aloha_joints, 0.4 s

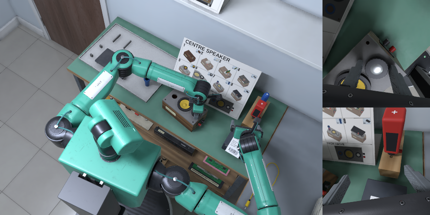R joints 97 101 -99 133 -117 44 31, 496 -441 171, 75 14 -65, 19 -98 0, 110. L joints 94 -9 -97 79 -84 84 14, 502 -199 106, 0 1 -100, -96 -29 0, 53. Torso joints 617. Base. Camera -238 -324 1506, 43 19 -88, 41 -91 1
[1.649, -0.154, -1.688, 1.378, -1.472, 1.463, 0.246, 0.48, 1.686, 1.767, -1.733, 2.322, -2.034, 0.760, 0.545, 1.00, 0.617, 0.000, 0.000, 0.000]

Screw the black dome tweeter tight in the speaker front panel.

[1.654, -0.153, -1.693, 1.384, -1.469, 1.456, 0.455, 0.48, 1.686, 1.767, -1.733, 2.322, -2.034, 0.760, 0.544, 1.00, 0.617, 0.000, 0.000, 0.000]
